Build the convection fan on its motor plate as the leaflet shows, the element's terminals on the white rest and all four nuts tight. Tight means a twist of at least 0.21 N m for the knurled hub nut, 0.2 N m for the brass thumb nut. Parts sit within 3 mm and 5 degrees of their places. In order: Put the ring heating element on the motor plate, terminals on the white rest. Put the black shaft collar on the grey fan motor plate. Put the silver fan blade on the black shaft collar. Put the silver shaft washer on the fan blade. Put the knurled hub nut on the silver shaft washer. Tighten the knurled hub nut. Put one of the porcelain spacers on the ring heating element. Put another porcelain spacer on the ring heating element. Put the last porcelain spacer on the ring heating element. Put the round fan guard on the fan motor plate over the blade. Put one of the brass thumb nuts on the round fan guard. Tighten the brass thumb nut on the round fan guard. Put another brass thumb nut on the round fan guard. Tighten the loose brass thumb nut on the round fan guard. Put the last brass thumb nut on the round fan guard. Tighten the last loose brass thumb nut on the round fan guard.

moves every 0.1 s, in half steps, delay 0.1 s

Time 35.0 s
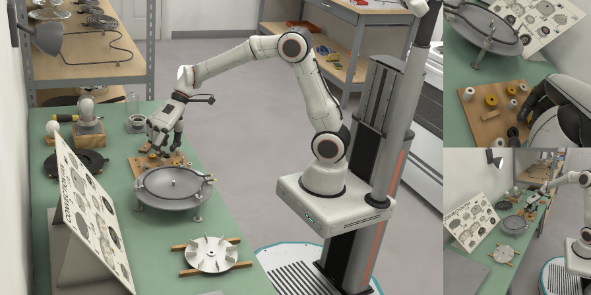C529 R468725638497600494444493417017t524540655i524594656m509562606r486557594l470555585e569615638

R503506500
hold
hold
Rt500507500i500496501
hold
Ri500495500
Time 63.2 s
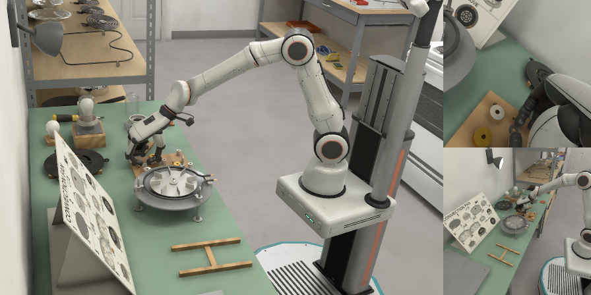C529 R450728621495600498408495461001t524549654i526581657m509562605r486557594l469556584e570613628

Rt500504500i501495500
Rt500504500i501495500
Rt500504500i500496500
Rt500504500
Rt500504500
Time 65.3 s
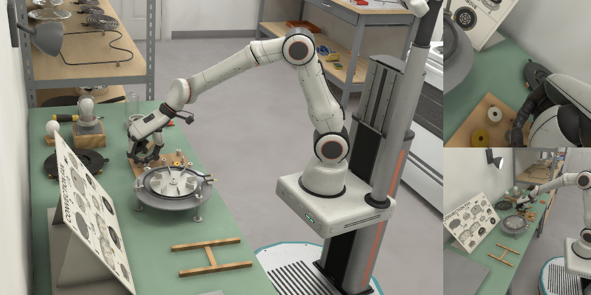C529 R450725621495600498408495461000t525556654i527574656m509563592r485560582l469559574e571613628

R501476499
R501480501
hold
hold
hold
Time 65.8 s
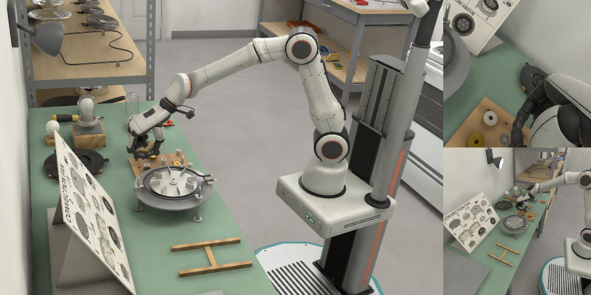C529 R450721621495600498408495461000t525556654i527574656m509563592r485560582l469559574e573612627

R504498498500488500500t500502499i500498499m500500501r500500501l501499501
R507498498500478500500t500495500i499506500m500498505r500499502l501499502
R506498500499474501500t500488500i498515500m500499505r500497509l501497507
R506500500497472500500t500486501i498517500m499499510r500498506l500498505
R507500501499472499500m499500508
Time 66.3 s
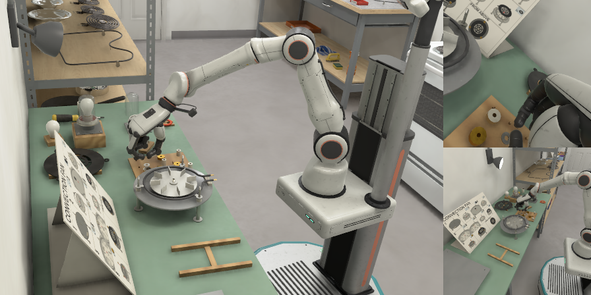C529 R451721621495600497417494444007t525546655i525587656m509562598r486557589l469556580e570614629

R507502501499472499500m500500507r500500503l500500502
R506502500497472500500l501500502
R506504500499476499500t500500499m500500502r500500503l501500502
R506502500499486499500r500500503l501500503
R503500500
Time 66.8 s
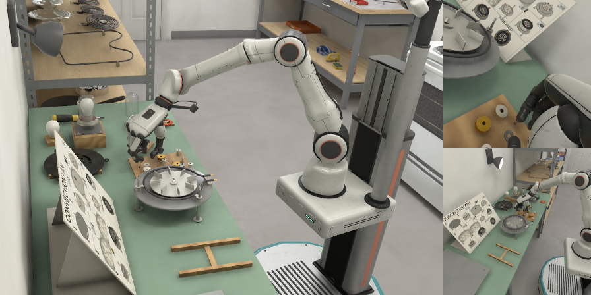C529 R452722621496600495432494427014t524542654i525592656m509562605r486557592l470556583e565617632

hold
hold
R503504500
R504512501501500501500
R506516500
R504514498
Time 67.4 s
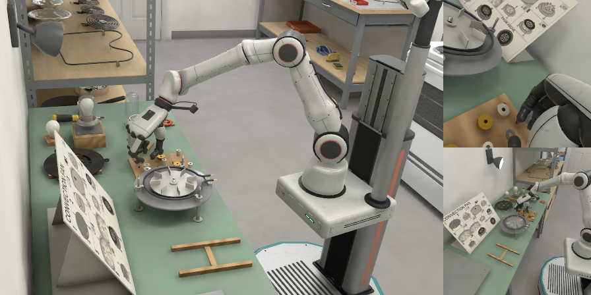C529 R452724621496600495432494427014t524542654i525592656m509562605r486557594l470556584e564617632

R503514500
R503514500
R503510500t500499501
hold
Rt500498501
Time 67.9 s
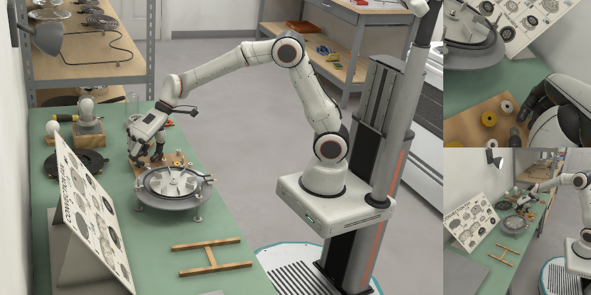C529 R453727621497600496432495427013t524543654i525592656m509562605r486557594l470556584e563617632

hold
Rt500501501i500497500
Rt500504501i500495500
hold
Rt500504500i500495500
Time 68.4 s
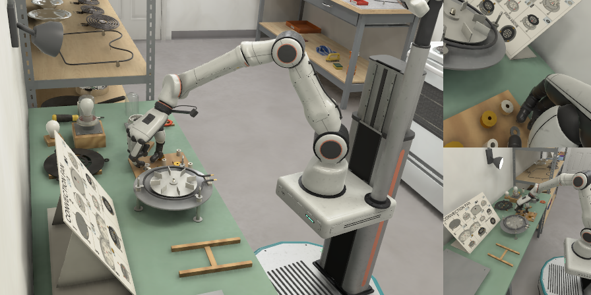C529 R453727621497600497432495427010t524544655i525590657m509561605r486557594l470556584e563617632

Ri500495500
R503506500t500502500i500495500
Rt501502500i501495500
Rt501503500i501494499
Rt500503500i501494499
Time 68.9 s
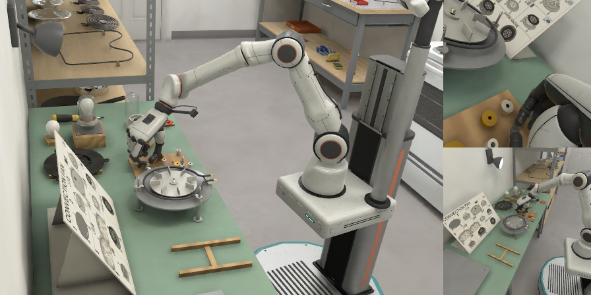C529 R453727621497600496432495427001t524550654i525583657m509561605r486557594l470556584e563617632

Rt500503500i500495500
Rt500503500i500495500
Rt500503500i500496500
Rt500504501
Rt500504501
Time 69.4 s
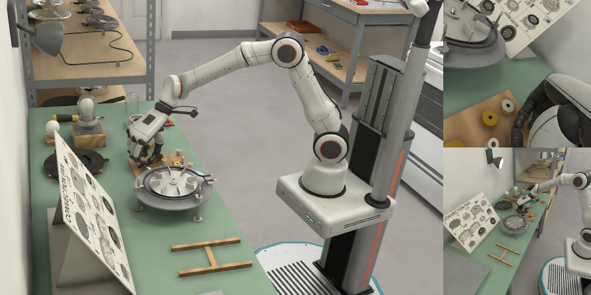C529 R453728621497600496432495427000t524555654i526575657m509561605r486557594l470556584e563618632

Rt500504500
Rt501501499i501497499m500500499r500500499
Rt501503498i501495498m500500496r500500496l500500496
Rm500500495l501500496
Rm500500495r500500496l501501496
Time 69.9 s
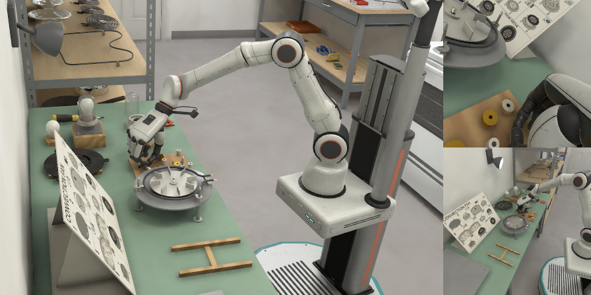C529 R453728621496600496432494427000t524557655i527574657m509561604r486557593l470556583e563618632

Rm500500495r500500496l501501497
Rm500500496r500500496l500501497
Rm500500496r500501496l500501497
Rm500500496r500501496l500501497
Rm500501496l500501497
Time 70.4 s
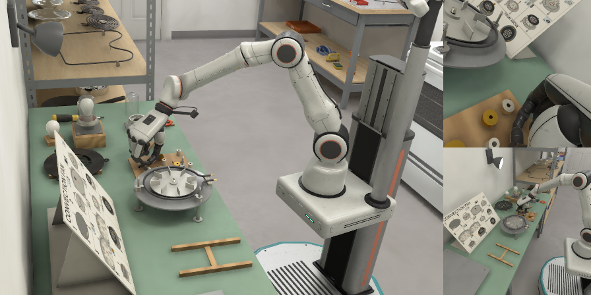C529 R453728621496600496432494427000t524557655i527574657m509562596r486557586l470557577e563618632

Rr500501497
R503494500m500501498r500502498
R503486500
R501480501
R500476500r499501499
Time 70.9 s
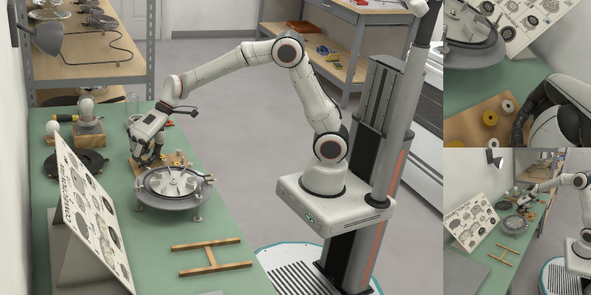C529 R453726621496600495432494427000t524557655i527574657m509563591r486560582l469558574e564617632

R500474500
R501476499
R503484500
hold
hold
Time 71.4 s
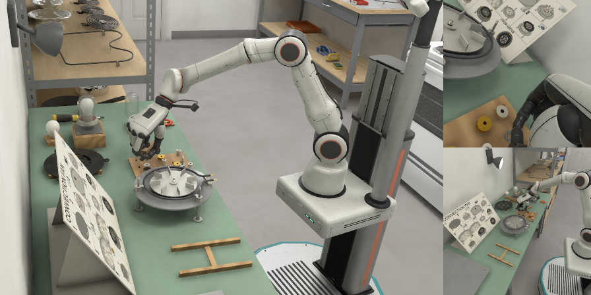C529 R453721621496600495432494427000t524557655i527574657m509563591r485560581l469558574e566616632

hold
R501500499t500501499i500498499m500500501r500500501
Rt500494500i499506500m500501505r500497504l501499502
R503502500t500487502i498515500m500499506r500498505l501497508
R503502500500498500500t500486500i498517500m499499511r500498510l500498506
R503502500t500490500
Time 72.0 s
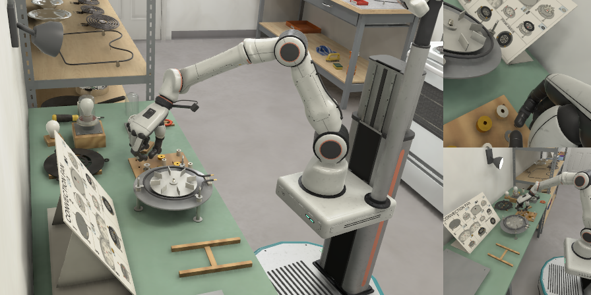C529 R453722621496600495432494427004t524548656i525584657m509562597r486558586l470556579e566616632

Rm500500507r500499506l500500503
R501500501m500500503
Rr500500501
R501500499l501500502
hold
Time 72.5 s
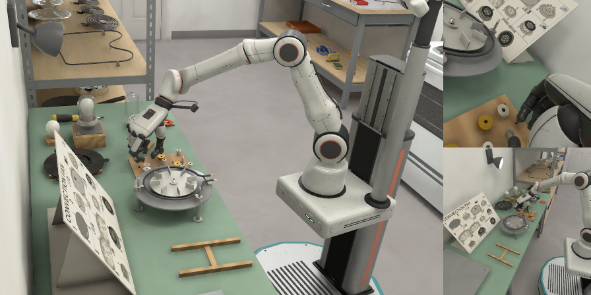C529 R453723621496600495432494427014t524541655i524592657m509562605r486557594l469556584e565616632

hold
hold
R503504500
R504512501
R501514501
R501514501
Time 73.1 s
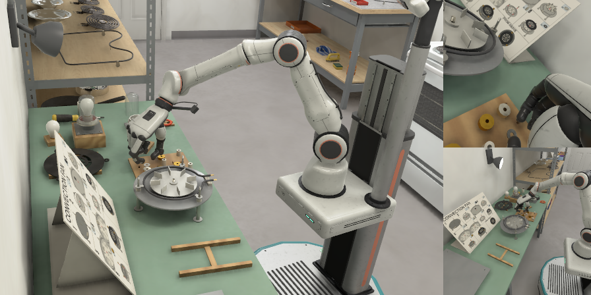C529 R453724621497600496432494427014t524541655i524592657m509562605r486557594l470556585e565617632

R503514500
R503514500
hold
R503508500
hold
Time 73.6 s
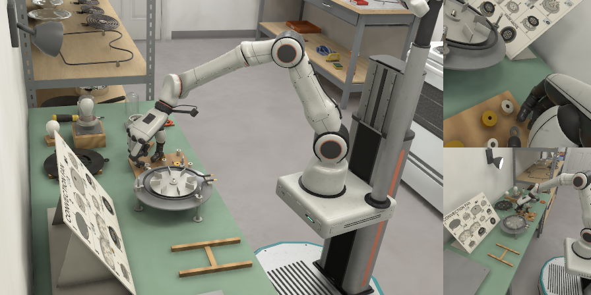C529 R453727621497600496432495427014t524542655i524592657m509562605r486557594l470556585e563617632

hold
R503506500496500502500t500505500i500495500
hold
Ri500495500
Rt501502500i501494500
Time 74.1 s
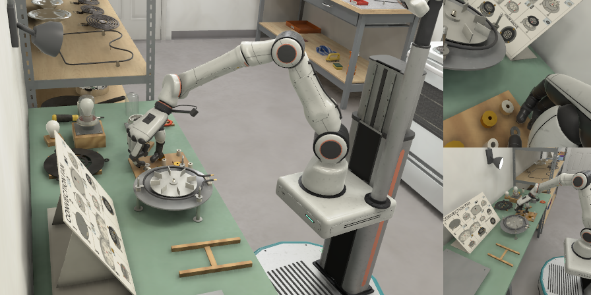C529 R453727621497600496432495427009t524545655i525589657m509562605r486557594l470556585e563618632

R503506500499500501500i501494500
Rt501502500i501494499
Rt500503500i500494499
Rt500503500i500495500
Rt500503500i500495500
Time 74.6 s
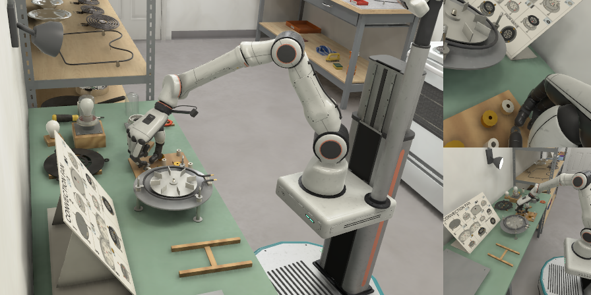C529 R453727621497600496432495427001t524549654i526581657m509562605r486557594l470556585e563618632

Rt500504500i500495500
Rt500504500i501495499
Rt500504500
Rt500504500
Rt500504500
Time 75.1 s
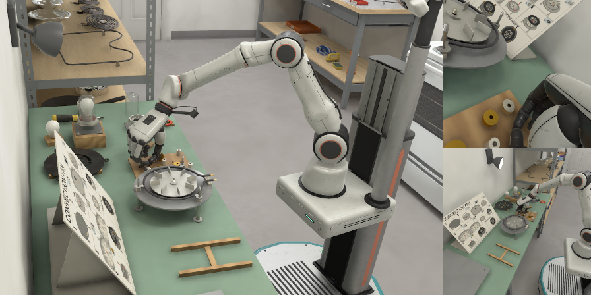C529 R453728621497600495432494427000t524555655i527575657m509561605r486557594l470556585e563618632

Rt501500500i499500500
Rt500501499i500497499m500500499r500500499l500500499
Rt501503498i501495498m500500495r500500496l501500496
hold
Rm500500495r500500496l501501496
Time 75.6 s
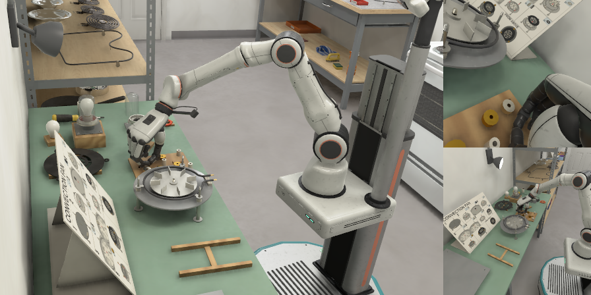C529 R453728621497600495432494427000t524556654i527574656m509562602r486557591l470556582e563618632

Rm500500496r500500496l501501496
Rm500500496r500500496
Rm500500496r500501496l500501497
Rm500500496r500501496l500501497
Rm500501496l500501497
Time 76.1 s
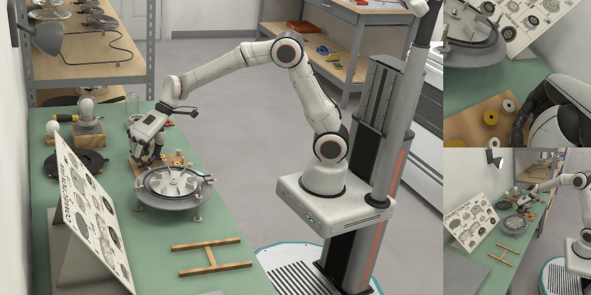C529 R453728621497600495432494427000t525557654i527573656m509562596r486557586l470557577e563618632

R501494501r500501498l500501498
R501490501m500501498r499502498
R503484500
R501478499r499502499
R501474499
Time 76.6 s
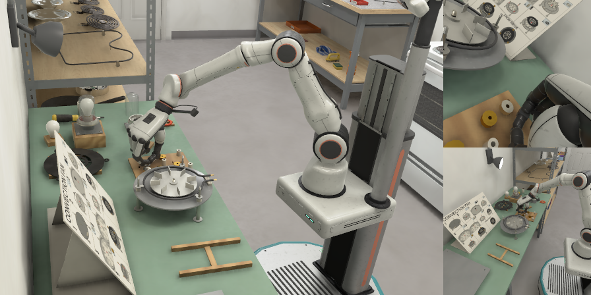C529 R453726621497600495432494427000t525557654i527574656m509563592r486559582l469559574e564617632

R503476500r500501499
R503480500
hold
hold
hold
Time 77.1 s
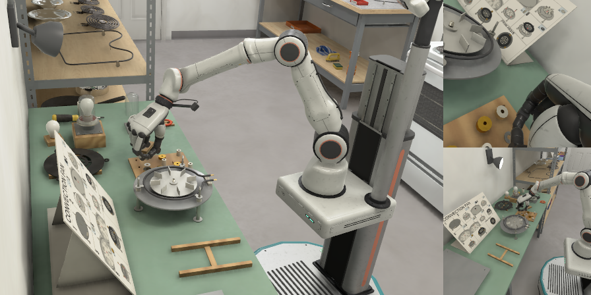C529 R453721621496600495432494427000t525557654i527574656m509563591r486560581l469559574e566616632

hold
R501500501i500497499
Rt500499499i499502499m500500503r500499502l501499502
R503500503t500491500i498511500m500497506r501496505l500500504
R504500501t500485502i498517500m500500508r500498509l500498505
R503500500t500487502i498515501m500500506r500499505
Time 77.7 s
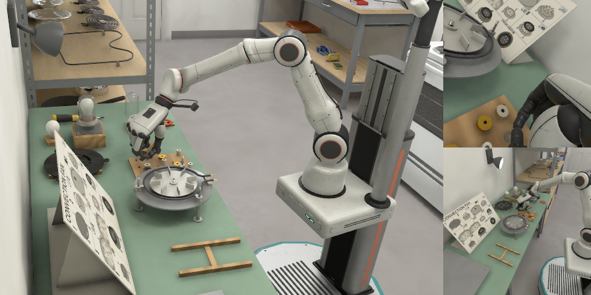C529 R453722621497600495432494427000t524552654i526580656m509561596r486557585l469558577e565616632

R501500499t500493500m500500503r500500503l500499503
R503502500m500500503r500500503l501500502
Rm500500503l501500502
R501500501501502501500m500500505r500500503l501500502
R500498500r500500502l500500502
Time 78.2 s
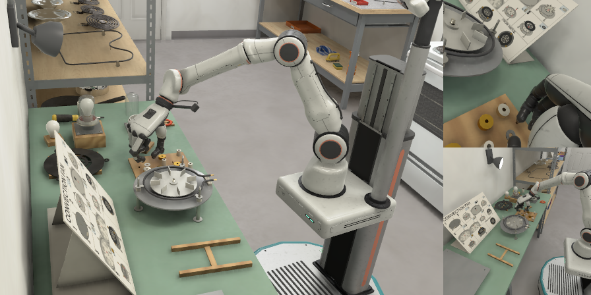C529 R453722621497600495432494427014t524541655i524592657m509562602r486557592l469557581e565616632

R501498499500500500500l500500502
Rl500499502
hold
Rl501499501
R503504500
R503510500
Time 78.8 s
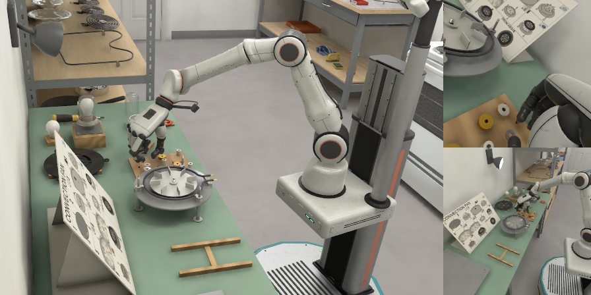C529 R453723621496600495432494427014t524541655i524592657m509561605r486557594l470555585e565616632

R501514501
R501514501
R503516500
R503514500
hold
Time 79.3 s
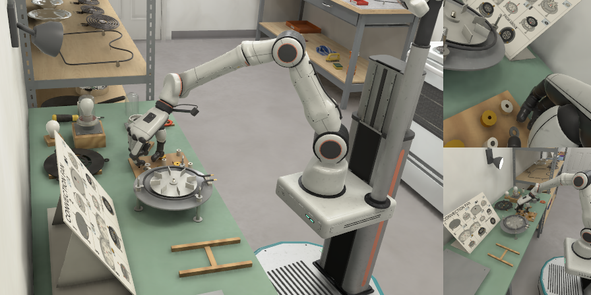C529 R453727621497600495432494427013t524542654i524592657m509561606r486557594l470555585e564617632

R503506500
Rt500499501
R503506500
Rt500501501i500497500
Rt500504500i501495500
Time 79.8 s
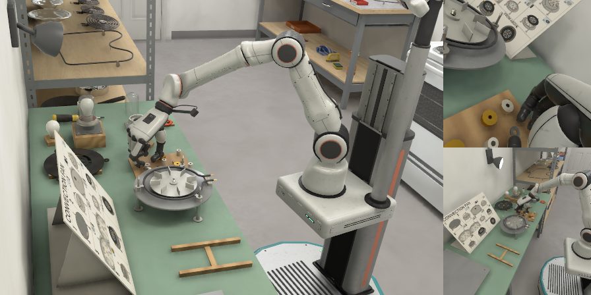C529 R453727621497600496432495427013t524542654i524592657m509561606r486557594l470555585e564617632

Rt500504500i501494500
Rt500503500i500494500
Rt500502500i500494500
Ri501494499
Rt501502500i501494499
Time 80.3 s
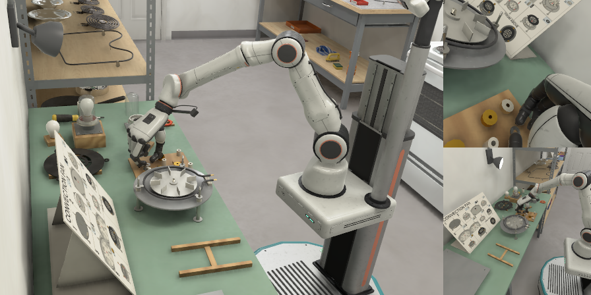C529 R453727621497600496432495427004t524547654i525584657m509561606r486557594l470555585e563617632

Rt501503501i501495500
Rt500504500i500495500
Rt500504500i500495500
Rt500504500
R503502500499500501500t500504500
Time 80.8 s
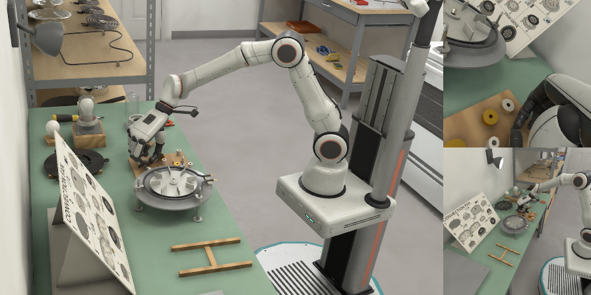C529 R453727621497600496432495427000t524552654i526576657m509561605r486557594l470555585e563617632

Rt500504500
Rt500504500i500499500
Rt500500499
Rt501502498i501496498m499500497r500501498l500501498
Rt501503498m500499495r500500496l501500496
